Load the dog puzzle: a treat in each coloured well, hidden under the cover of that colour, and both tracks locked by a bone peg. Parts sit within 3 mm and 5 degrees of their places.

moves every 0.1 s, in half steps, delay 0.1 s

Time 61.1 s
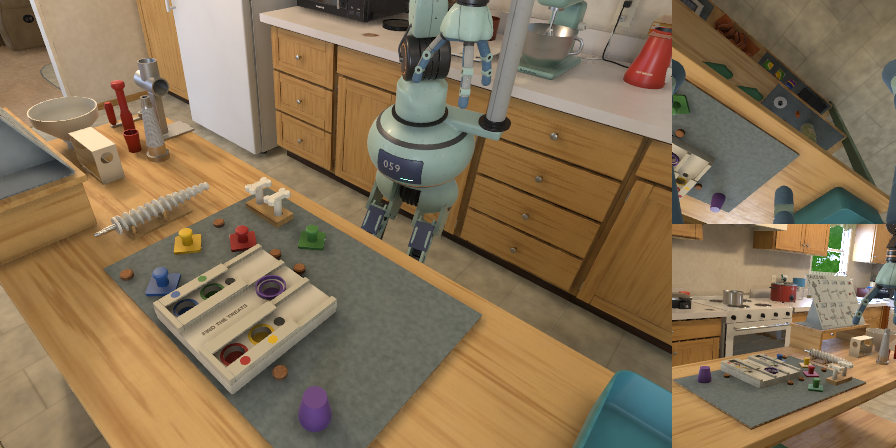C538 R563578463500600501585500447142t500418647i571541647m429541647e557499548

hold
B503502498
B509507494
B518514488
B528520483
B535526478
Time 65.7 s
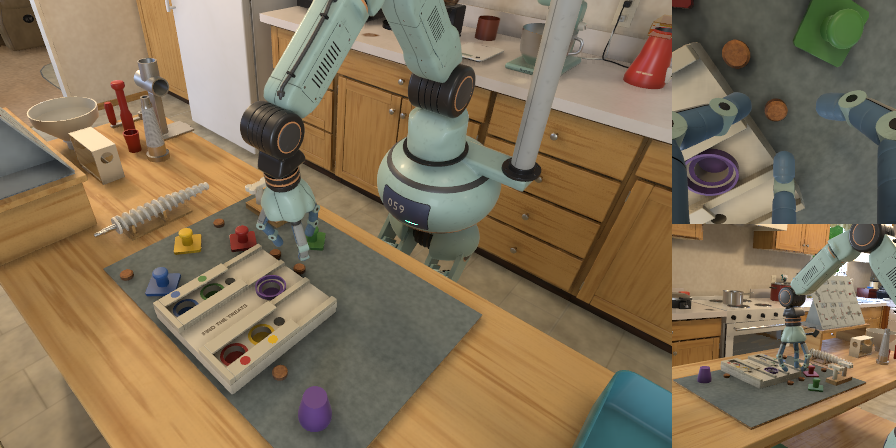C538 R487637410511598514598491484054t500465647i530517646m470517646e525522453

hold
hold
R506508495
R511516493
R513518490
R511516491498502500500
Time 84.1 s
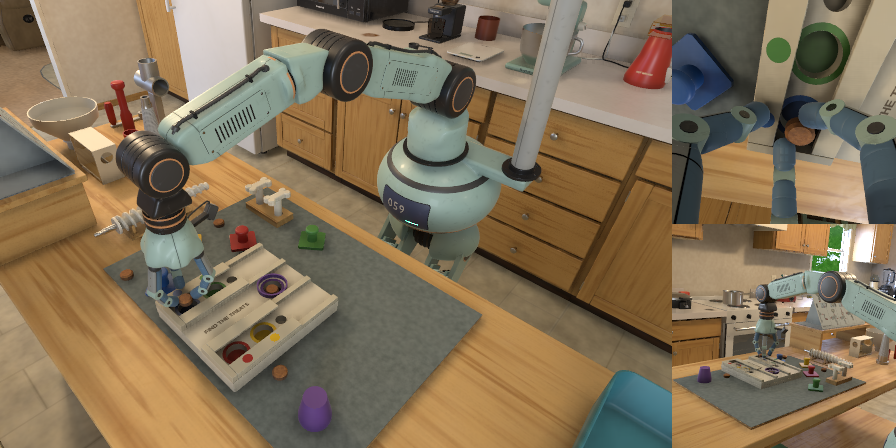C538 R441640379498600503550504413026t500479647i518511646m482511647e503561437

Ri503502500m497502499
Ri504502500m497502500
hold
hold
Rm499500500
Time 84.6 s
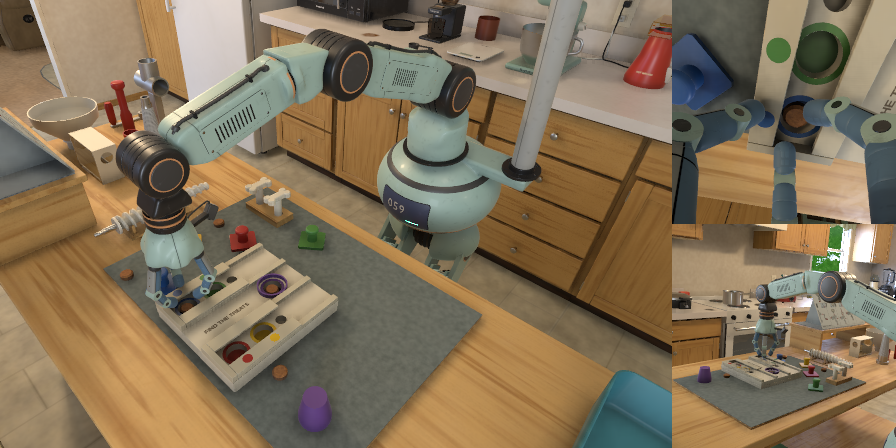C538 R441640379498600503550504413033t500475647i521513646m479513647e503561437

hold
hold
R496480502500498500500t500490500i509505500m491505500
R493462505500494502500
R481466514501482508500t500492500
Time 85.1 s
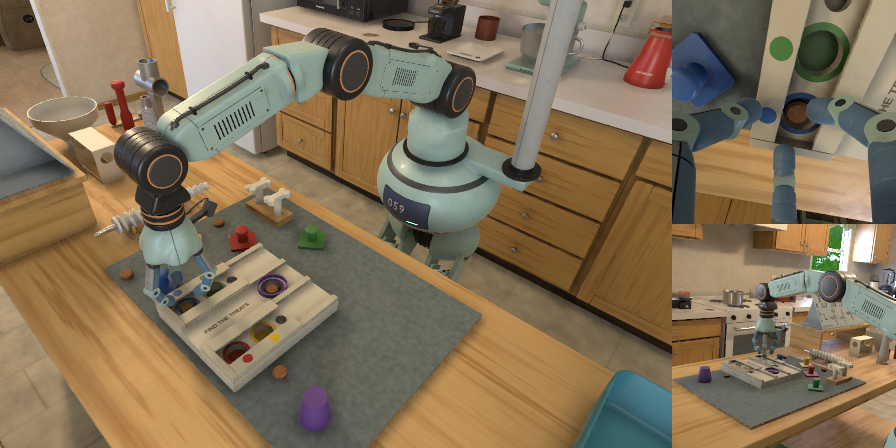C538 R440637379498600503551504414043t500470647i526515647m475515647e503561437

R468480524504468514500
R455490533506458517500i501500500
R444494539508452519500
R438498543510452521500
R435502546512452521500
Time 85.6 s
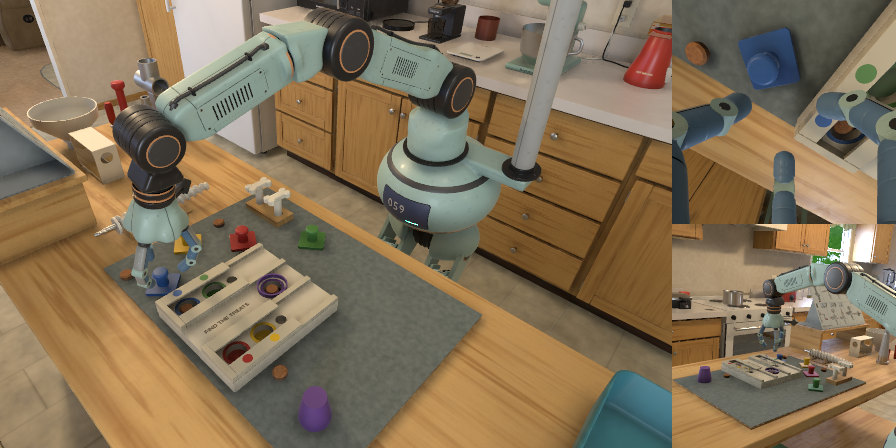C538 R429633388483598505576516437054t500465647i530518647m470518647e503554441

R437508543514454521500
R438510541516454520500
R450512534516460518500
R461514525514466515500
R472520515509478511500
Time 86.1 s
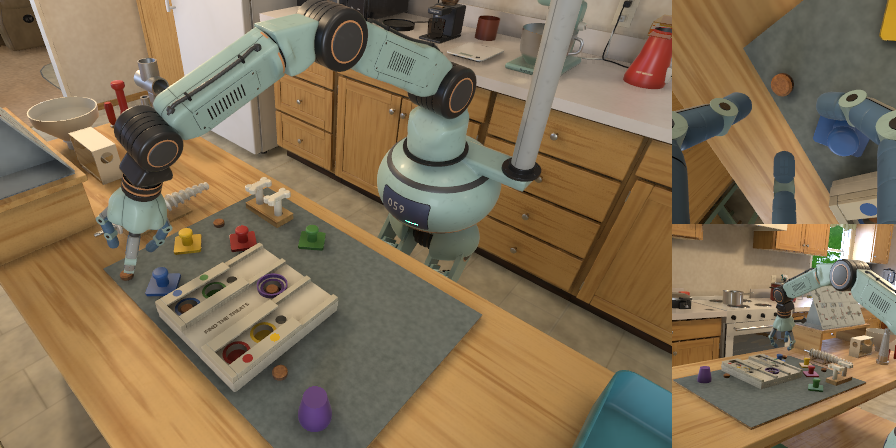C538 R411636399463593506590538479054t500465647i531517647m470518647e500552446

R479524510505490506500
R488516503502496502500
R496506500
hold
hold
R492522497500500502500t500506500i495497500m505497500
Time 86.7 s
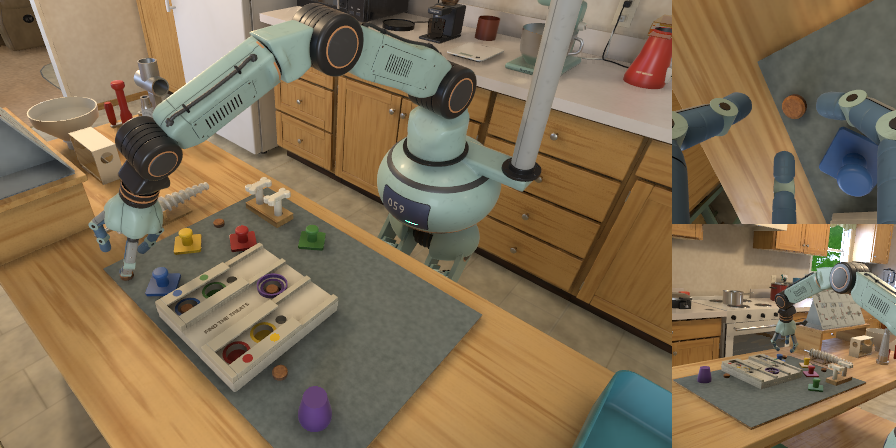C538 R408639400460592507590540485054t500465647i531517647m470518647e499554446

R483544496t500512500i490494500m510494500
R482546498t500512500i490494500m510494500
R484534500t500502499i497499499m502498499
R490522501t500503499i495497499m505497499
R496510500t500502500i498499500m502499500
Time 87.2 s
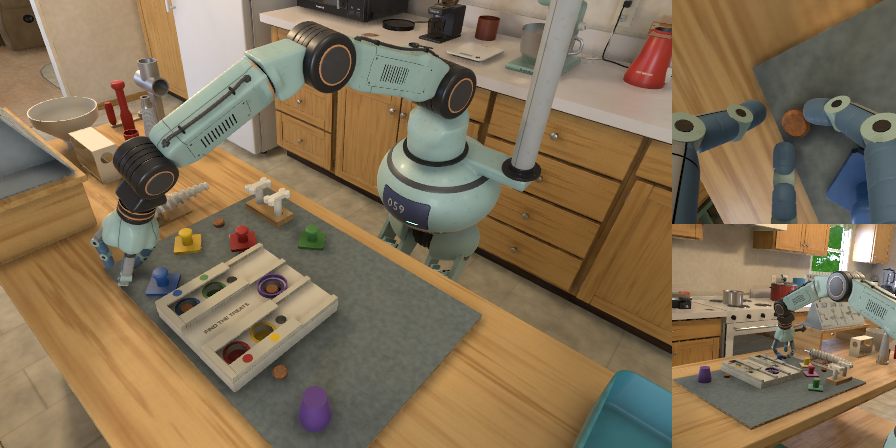C538 R405649400460591507590541485034t500475646i522512646m478512646e495562445

R498502500t500504499i496498499m504498499
hold
Rt500502499i497499499m503499499
Rt500501500
hold
hold
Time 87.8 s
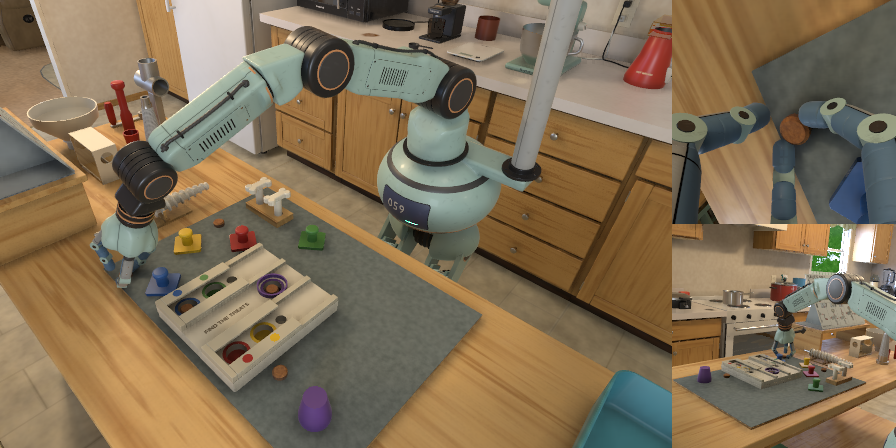C538 R404649400459591507590541485026t500480645i519510646m482510646e495563445

R506478495i499499500m501499500
R517458488i499500500m501500500
R537448474500504500500
R558450459500506500500
R578456443500506500500
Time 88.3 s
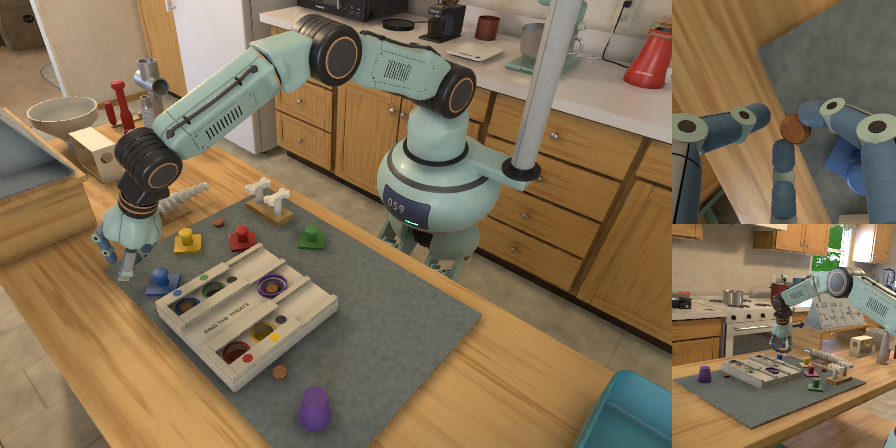C538 R410641396459591507590541483026t500480645i519510646m482510646e498557444

R591464431500504498500t500500501
R598472426500504498500
R599478428500506500500
R600484426500506500500
R602490424500506498500
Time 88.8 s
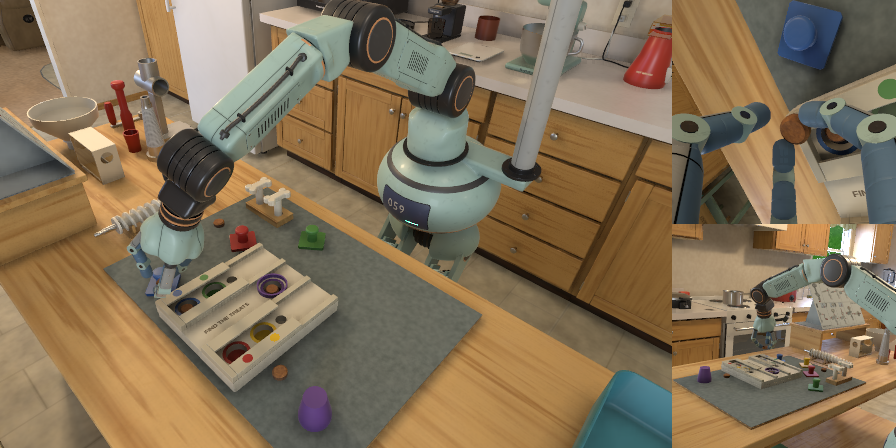C538 R435632377459591509588542479026t500480646i519510646m482510646e511549436

R602498424500506498500
R598502426500506500500
R587508434500504500500
R571514448500504498500
R545522467
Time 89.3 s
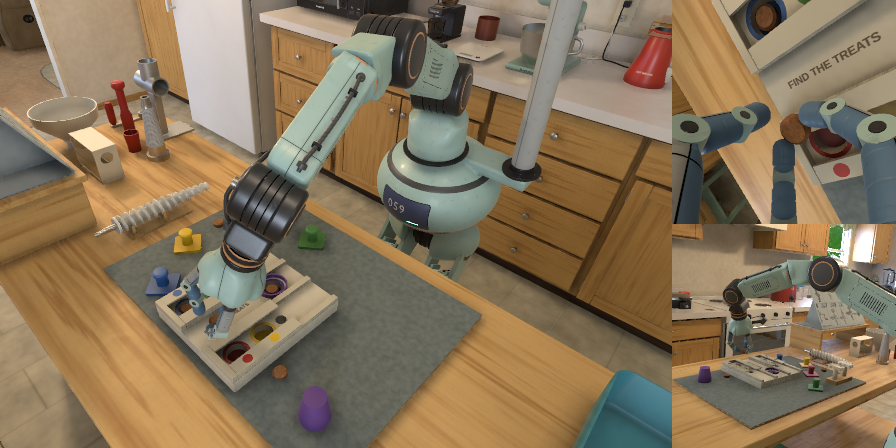C538 R461632357460591511587542475026t500480646i519510646m482510646e524552426

R522528483
R509520493
R502508498500502500500
hold
hold
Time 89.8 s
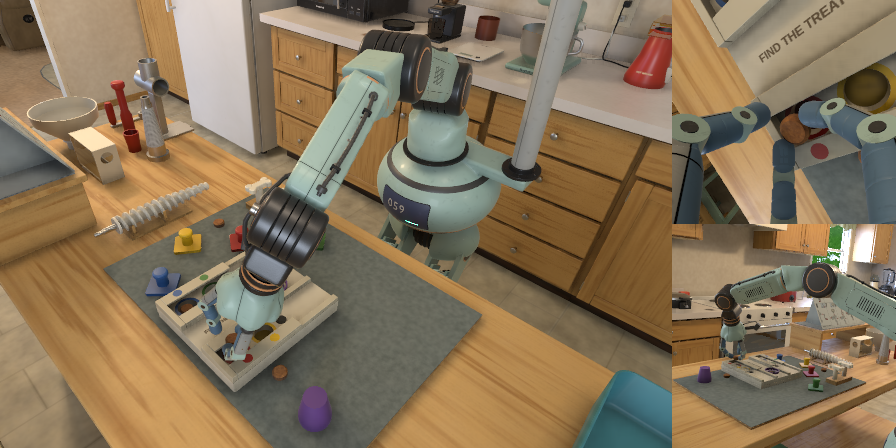C538 R465637354461591512587541473026t500480646i519510646m482510646e526557422

hold
R500500502
R502508502
R500516500
R500516500
R500510500
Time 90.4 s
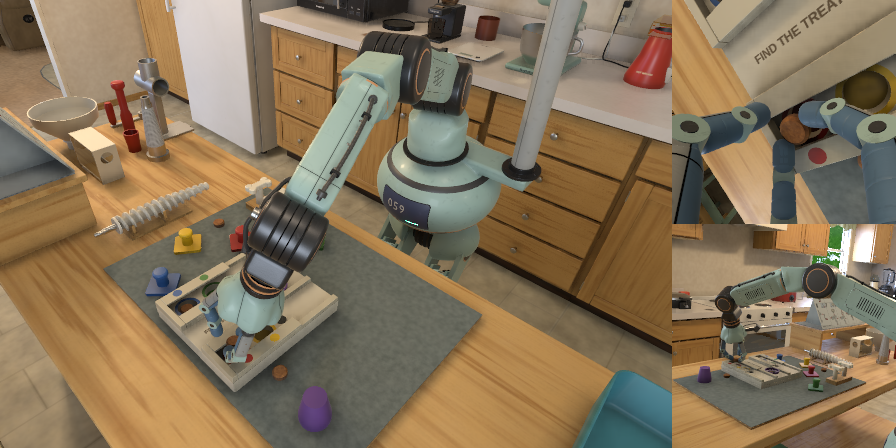C538 R466639354461591512587541473026t500480646i519510646m482510646e526557422

hold
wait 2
Rt500499500i500501500m500501500
Rt500498500i501501500m499501500
Rt500496500i502502500m498502500
Ri502501501m497501501
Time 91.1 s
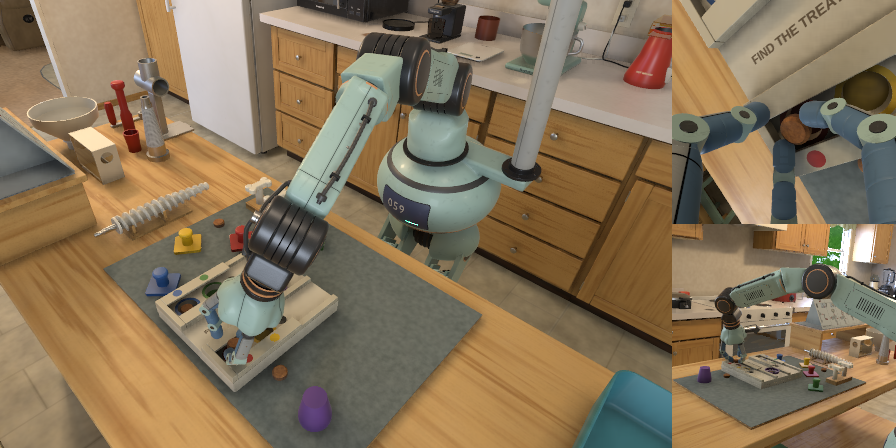C538 R466640354461591512587541473027t500479646i519511646m481511646e526557422

hold
Rt500499500
hold
hold
hold
